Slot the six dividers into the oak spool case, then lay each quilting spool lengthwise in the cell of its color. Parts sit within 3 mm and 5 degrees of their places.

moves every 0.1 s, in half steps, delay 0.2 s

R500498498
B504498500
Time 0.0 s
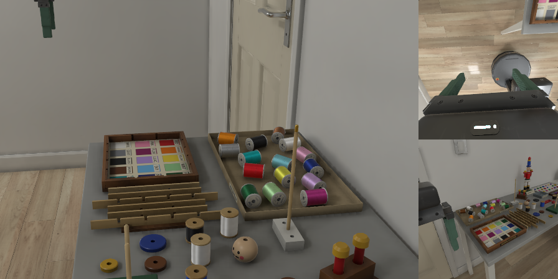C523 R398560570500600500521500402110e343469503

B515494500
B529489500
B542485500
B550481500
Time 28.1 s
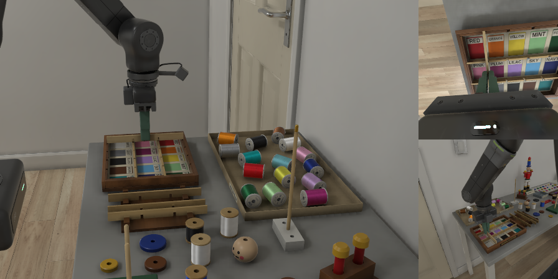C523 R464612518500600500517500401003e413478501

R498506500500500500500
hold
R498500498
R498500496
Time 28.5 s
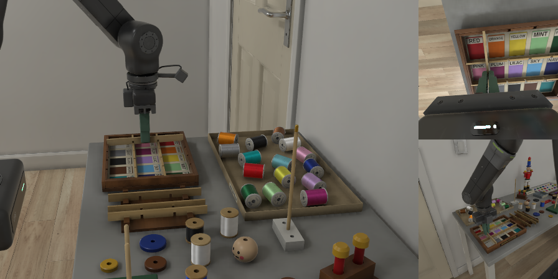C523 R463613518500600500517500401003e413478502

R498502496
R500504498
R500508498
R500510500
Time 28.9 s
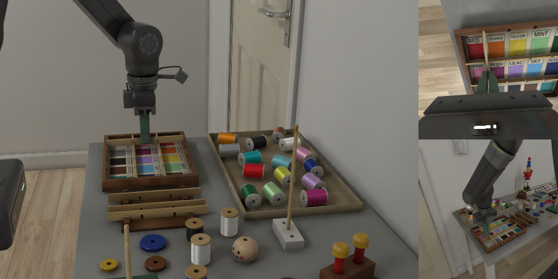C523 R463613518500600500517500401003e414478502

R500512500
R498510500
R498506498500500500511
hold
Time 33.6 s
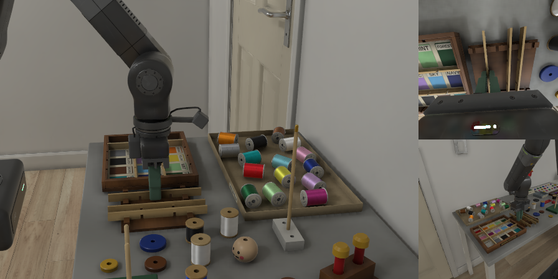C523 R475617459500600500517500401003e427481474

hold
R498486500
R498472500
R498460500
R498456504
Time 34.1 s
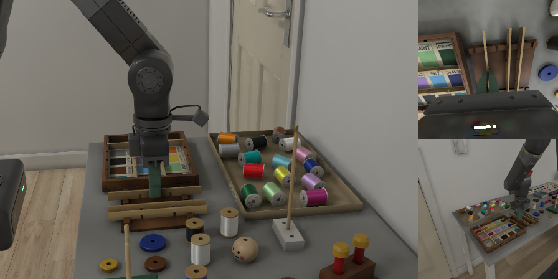C523 R475614459500600500517500401003e425479474

R495458520
R491464540
R486474566
R484482586
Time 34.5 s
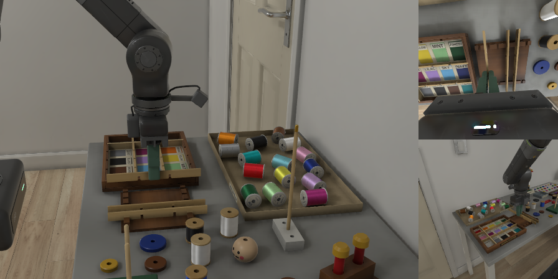C523 R474606463500600500517500401003e417475476

R479490595
R479494597
R479500595
R481506593
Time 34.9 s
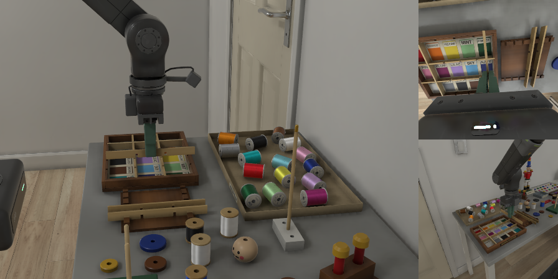C523 R470603482500600499517499401003e411473484

R481512590
R484518582
R486524560
R493526534
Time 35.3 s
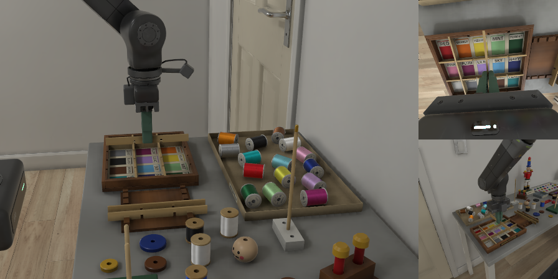C523 R466606501500600499517499401003e410474492

R496522514
R498516504
R498508500
R500504498
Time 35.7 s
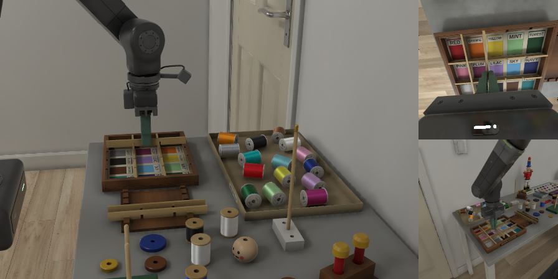C523 R465610506500600500517500401003e413476496

hold
hold
hold
R500502500
R500506500
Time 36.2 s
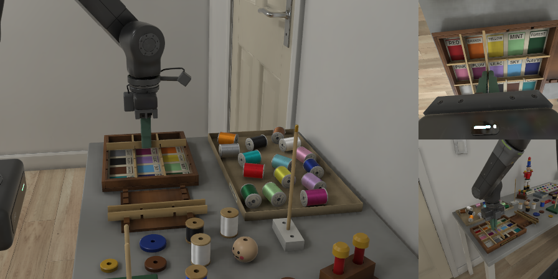C523 R465611506500600500517500401003e414476496

R498508500
R498506500
R498502500
R496502500
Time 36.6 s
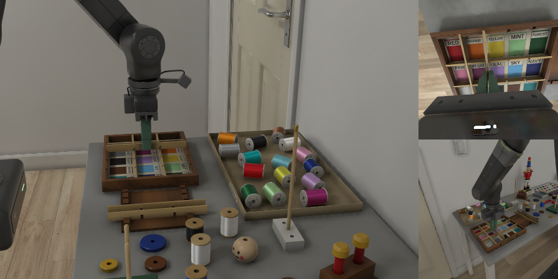C523 R465613506500600500517500401003e415477497

R496500498
R500500496
R500502496
R500504498
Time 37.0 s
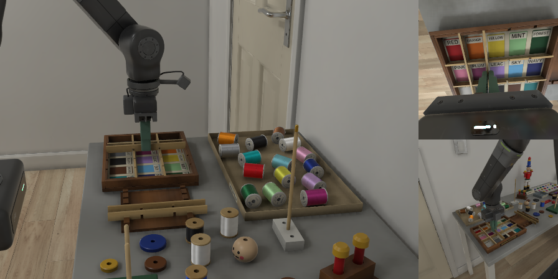C523 R465613506500600500517500401003e415477497

R500506498
R500510500
R498510500
R498510500
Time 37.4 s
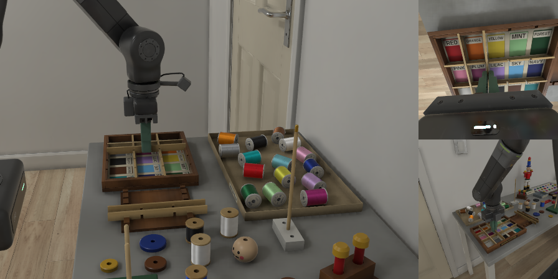C523 R465614506500600500517500401003e416478497

R498508498500500500511
hold
hold
hold
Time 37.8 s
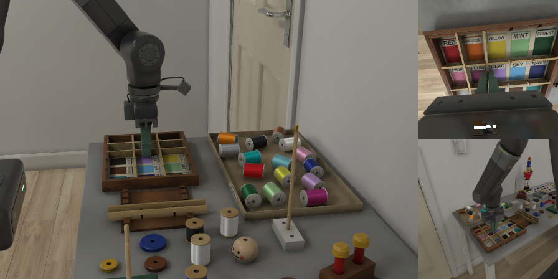C523 R465616506500600500517500401003e417479498

hold
hold
R500498500
hold
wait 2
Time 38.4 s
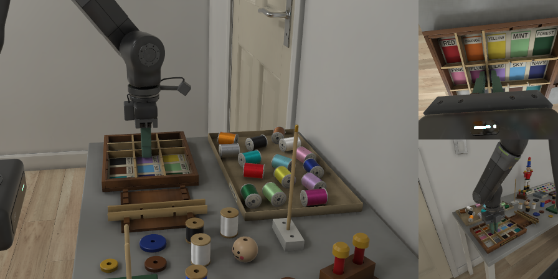C523 R465616506500600500517500401014e418479498

R498492500
R498482500
R500474500
R500470496
R503468478
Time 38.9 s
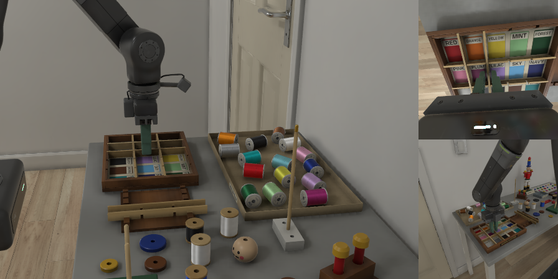C523 R465613506500600500517500401014e415477497

R505470458
R512476434
R514482414
R517486404
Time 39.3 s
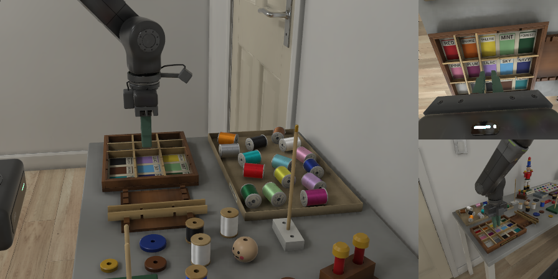C523 R467607498500600500517500401014e411475491

R517490402
R517496402
R517500402
R517502402
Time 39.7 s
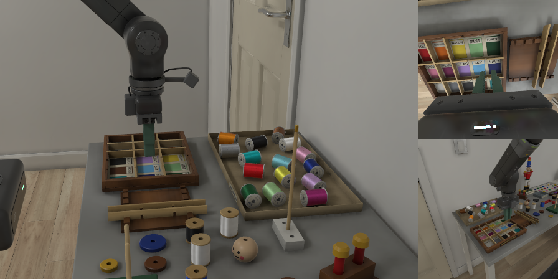C523 R471605477500600500517500401014e413474482

R517504404
R517508408
R514512416
R510516438
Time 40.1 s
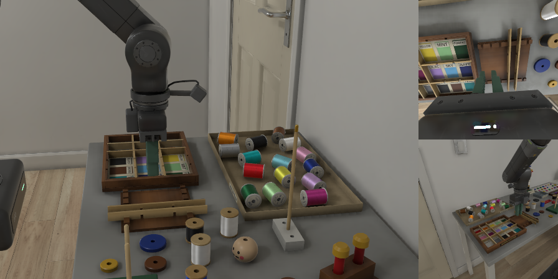C523 R475606457500600500517501401014e418476473

R507518462
R502514484
R500510496
R498506500
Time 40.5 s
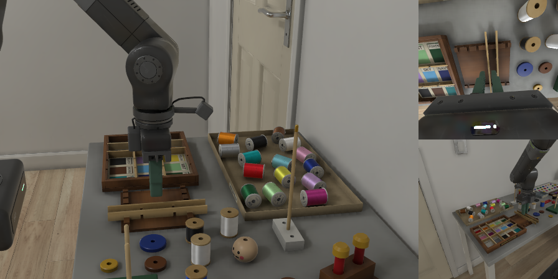C523 R476610447499600500517500401014e423479469

R498504500
hold
hold
hold
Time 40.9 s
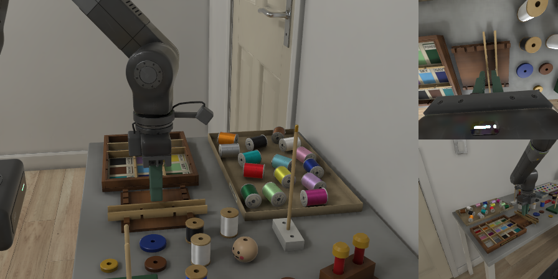C523 R476611447500600500517500401014e424479469

hold
R498498502
hold
hold
R498500502
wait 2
R500514502
R500528502
R500530502
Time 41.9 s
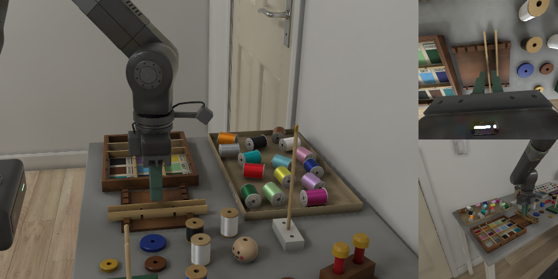C523 R476612448500600500517500401014e425479469

R498520500500500498500
R498510500
hold
hold
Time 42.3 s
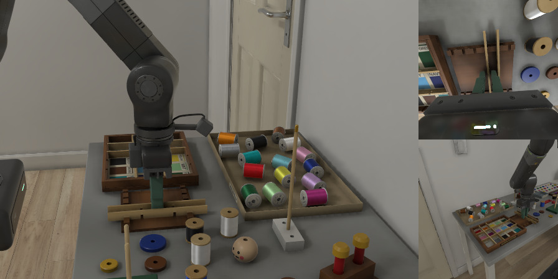C523 R476617448500600500517500401014e429482469

R500498500500500500486
hold
hold
hold
hold
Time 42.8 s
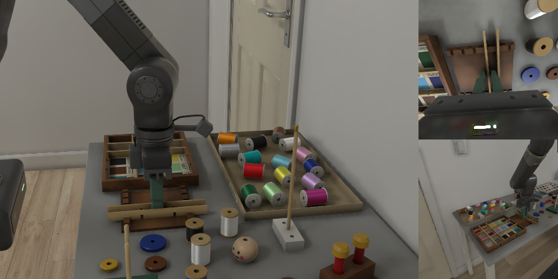C523 R477617448500600500517500401014e429482469

hold
hold
hold
R498486500
R498474500
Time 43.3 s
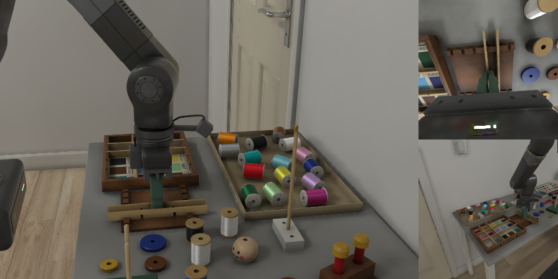C523 R477617448500600500517500401003e429482469

R498460502
R498454504
R493456520
R489466542
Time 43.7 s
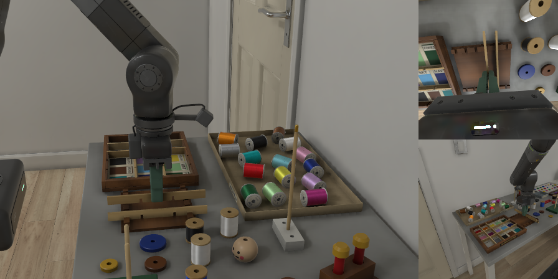C523 R477609448500600500517500401003e423478469

R484474568
R482482586
R481488593
R481496595
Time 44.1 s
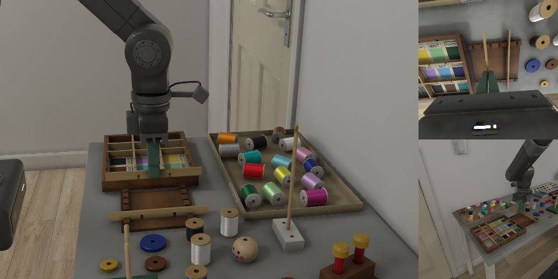C523 R474604461500600499517499401003e415475475

R481500595
R479506595
R481512592
R484518582
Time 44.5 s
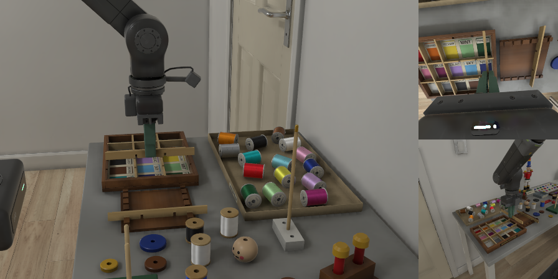C523 R470604481500600499517499401003e411474483

R488522558
R491524534
R496520514
R498516504
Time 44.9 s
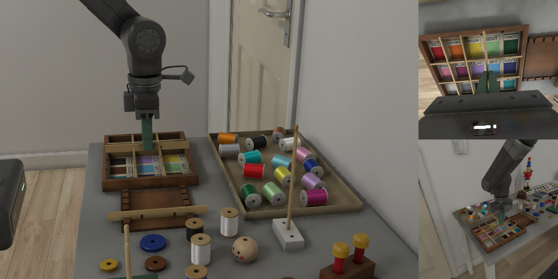C523 R467608495500600500517500401003e413475490

R500510500
hold
R498500498
hold
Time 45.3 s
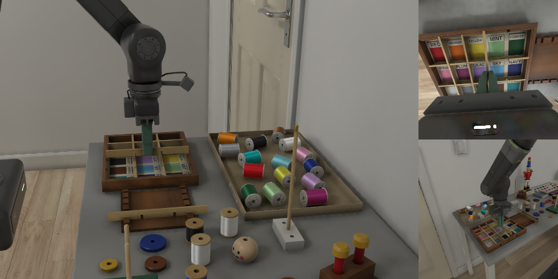C523 R467611495500600500517500401003e415476491

hold
R500500500
hold
R500504500
R500508500
R498508500
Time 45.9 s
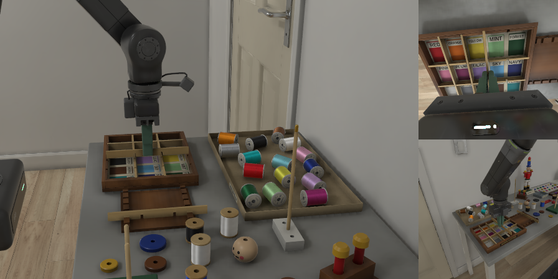C523 R467611495500600500517500401003e415476491

R496506500
hold
hold
R498502498
